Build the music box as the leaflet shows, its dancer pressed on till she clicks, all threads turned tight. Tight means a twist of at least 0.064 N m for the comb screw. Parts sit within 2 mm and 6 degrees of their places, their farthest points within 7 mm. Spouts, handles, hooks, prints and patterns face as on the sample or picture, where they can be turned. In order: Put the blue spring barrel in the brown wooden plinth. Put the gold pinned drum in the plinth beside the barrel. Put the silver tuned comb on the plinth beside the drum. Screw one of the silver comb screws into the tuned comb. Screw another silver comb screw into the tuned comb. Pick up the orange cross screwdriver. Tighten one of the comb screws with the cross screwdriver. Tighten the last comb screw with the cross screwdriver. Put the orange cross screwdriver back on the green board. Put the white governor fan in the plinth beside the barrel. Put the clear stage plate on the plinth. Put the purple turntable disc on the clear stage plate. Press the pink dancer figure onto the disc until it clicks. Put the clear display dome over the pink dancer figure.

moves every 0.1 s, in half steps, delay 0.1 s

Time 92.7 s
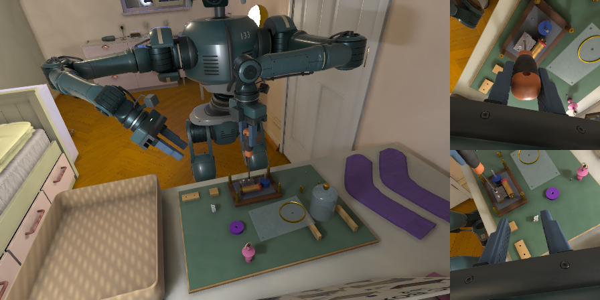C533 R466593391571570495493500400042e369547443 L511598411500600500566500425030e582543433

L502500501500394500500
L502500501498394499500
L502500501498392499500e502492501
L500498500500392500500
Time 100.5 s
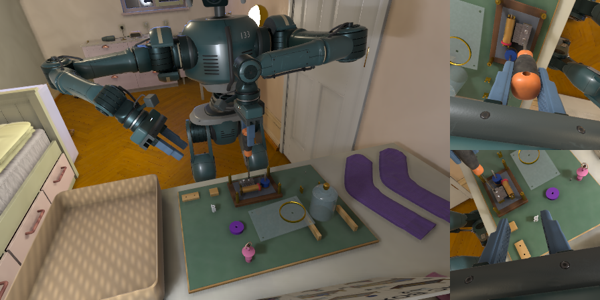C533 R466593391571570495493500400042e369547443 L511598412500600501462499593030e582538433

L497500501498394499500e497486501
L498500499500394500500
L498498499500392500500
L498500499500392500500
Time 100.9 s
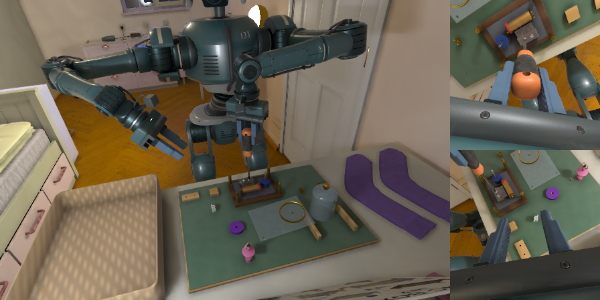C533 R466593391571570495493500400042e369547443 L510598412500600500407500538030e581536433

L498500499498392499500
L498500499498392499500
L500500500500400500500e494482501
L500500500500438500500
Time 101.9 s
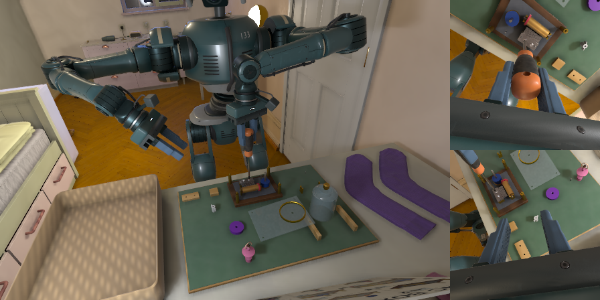C533 R466593391571570495493500400042e369547443 L510598412500600500418500443030e580532434

L500506500
L500508500
L500510500500506500500
L499510502500536500500
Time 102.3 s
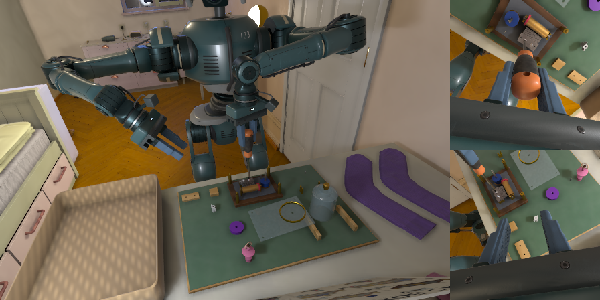C533 R466593391571570495493500400042e369547443 L510599412500600500418500443030e580532433

L500508500502568501500
L502508501502584501500
L502508501501588503500
L501508503501588503500
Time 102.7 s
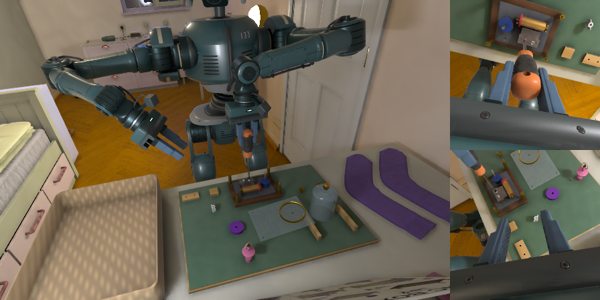C533 R466593392571570495493500400042e369547443 L510599412500600500402500481030e580534433

L501508503502586501500
L500508500502586501500
L502508501502588501500
L502508501502588501500
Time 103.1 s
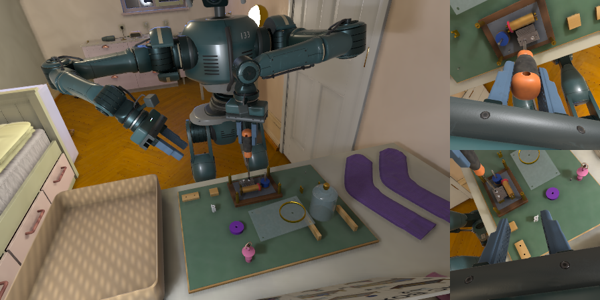C533 R466593392571570495493500400042e369547443 L510599412500600500410500544030e581536433

L502508501502588501500
L502508501502588501500
L502508501502586501500
L502508501502586501500
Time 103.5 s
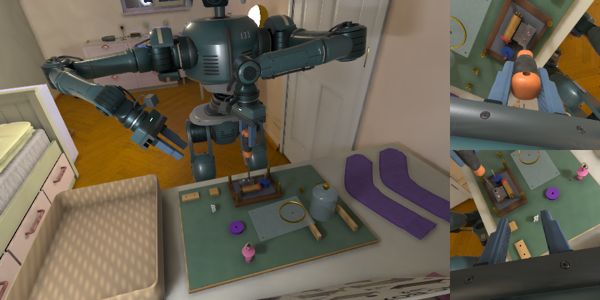C533 R466593392571570495493500400042e369547443 L511599412500600500454500589030e581538433

L500508500502588501500
L500508500502588501500
L500508500502588501500
L501508498502588501500
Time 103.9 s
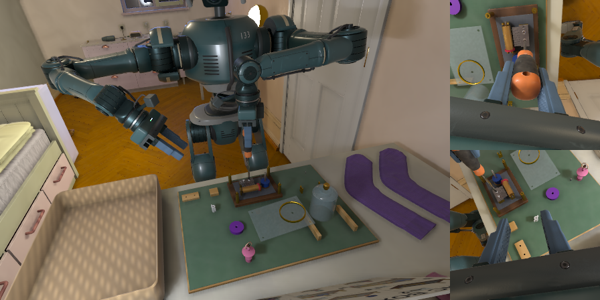C533 R466593392571570495493500400042e369547443 L511599412500600500516500599030e582539433

L501508498502588501500
L500508500502586501500
L500508500502586501500e500500500
L500508500502588501500e500500500
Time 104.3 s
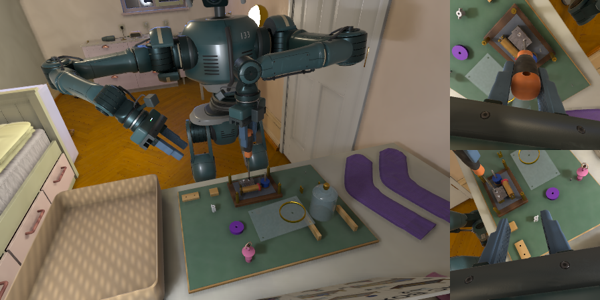C533 R466593392571570495493500400042e369547443 L511599411500600500572500569030e582540433

L498508499501588498500
L498508499501588498500
L500508500502588501500
L500508500502588501500
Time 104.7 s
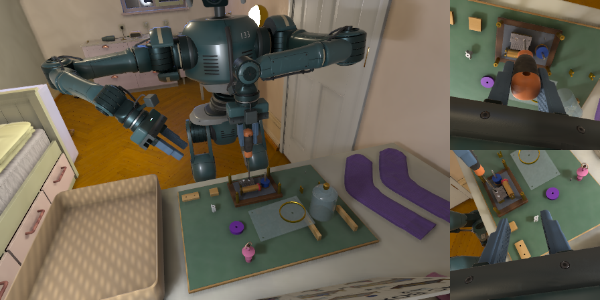C533 R466593392571570495493500400042e369547443 L511599411501600500599499512030e581540433

L500508500502588501500
L498508499500588500500
L497508501500584500500
L500500500500500500500
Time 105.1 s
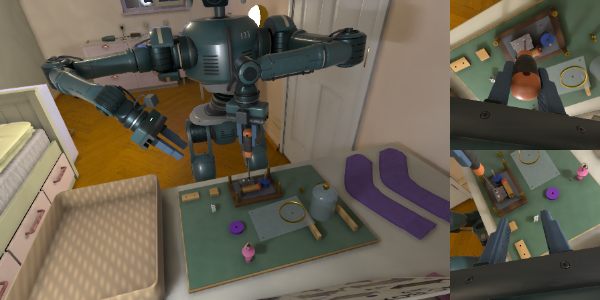C533 R466593392571570495493500400042e369547443 L510599411500600500587500451030e581541433

hold
hold
hold
hold
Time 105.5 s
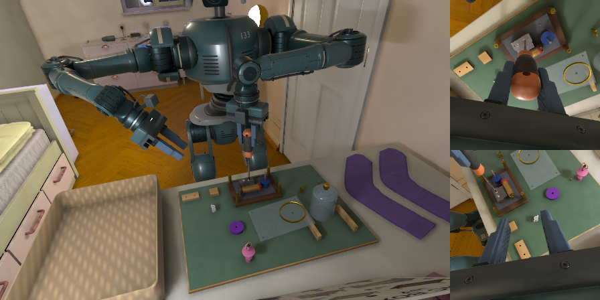C533 R466593391571570495493500400042e369547443 L510599411500600500587500451030e581542433

L500498500
L500490500500502500500
L498480499500504500500
L491484499
L482496498
L478502498
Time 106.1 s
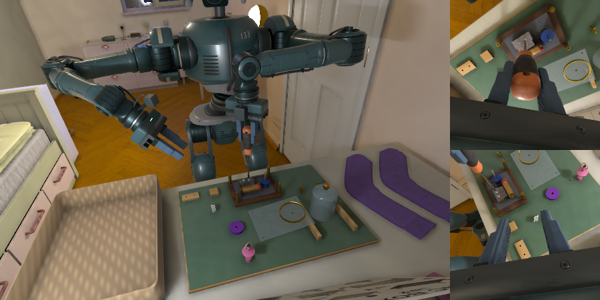C533 R466593391571570495493500400042e369547443 L510596411500600500586500449030e581540433

L478502498499494502500
L487500499499458502500
L496500500502418501500
L500500500502400501500
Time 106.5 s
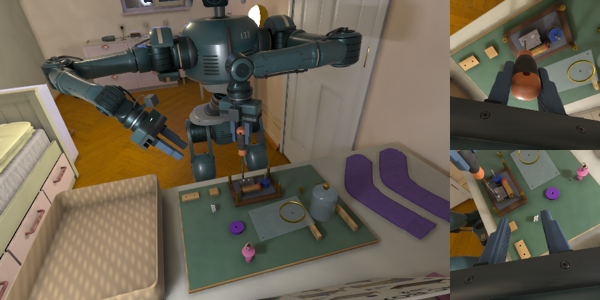C533 R466593391571570495493500400042e369547443 L506597410500600500592500461030e577540431

L500500500500398500500e497488501
L500500500498396499500
L500500500500396500500
L502500501500396500500
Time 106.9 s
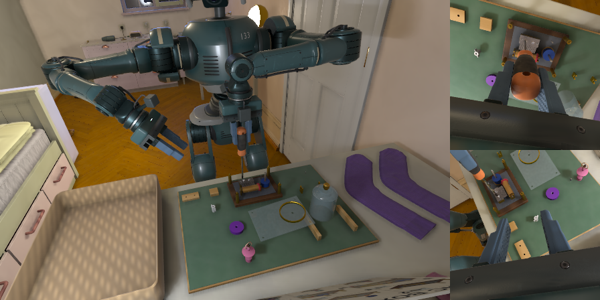C533 R466593391571570495493500400042e369548443 L505597410500600500594500535030e577539431

L500500500500396500500
L500498500500398500500
L500498500500398500500
L500500500499396502500
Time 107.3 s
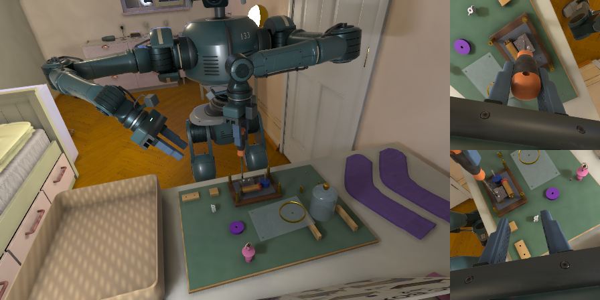C533 R466593391571570495493500400042e369548443 L506597411500600500543500590030e577538431

L500500500499396502500e499484502
L501500498500396500500
L500500500500396500500
L500500500500396500500
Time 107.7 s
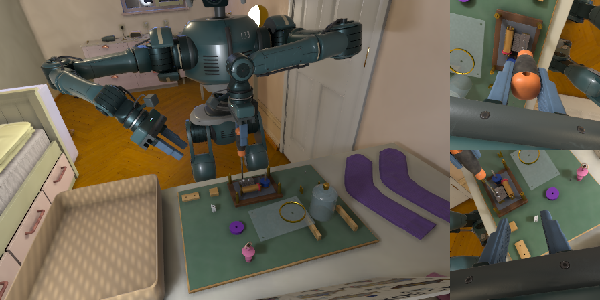C533 R466593391571570495493500400042e369547443 L506597410499600500468500595030e577535432

L500500500500396500500
L500500500500396500500
L500500500500398500500
L500498500500398500500
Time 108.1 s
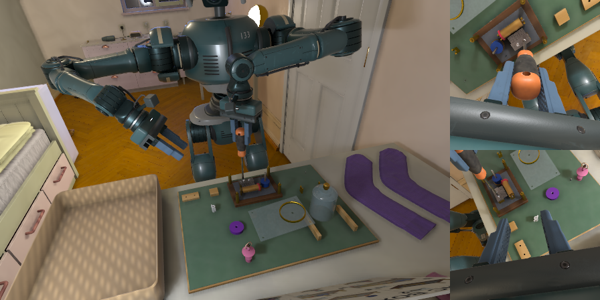C533 R466593391571570495493500400042e369547443 L506597410499600499411500545030e577533432

L500498500500396500500e494482501
L500500500500396500500
L500500500500404500500
L500500500500438500500
